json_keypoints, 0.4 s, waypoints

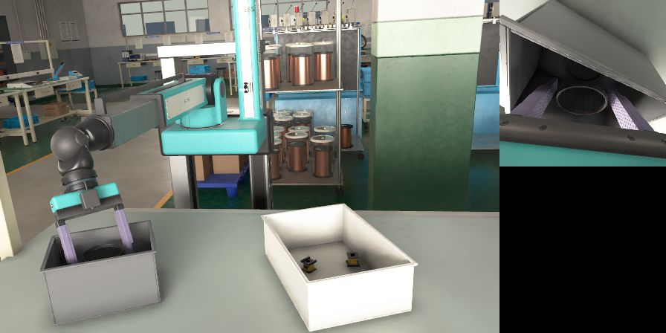R 873 13 68, 32 32 -89, -71 70 0, 98. Camera 1602 458 507, -94 -17 -29, -16 98 -6
{"arm": {"points": [834.8, -25.2, 175.3, 915.2, -28.0, 68.5, 831.2, 55.0, 68.4]}}

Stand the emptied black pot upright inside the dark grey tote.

{"arm": {"points": [834.5, -24.9, 234.4, 925.5, -39.1, 127.6, 821.3, 65.9, 127.4]}}
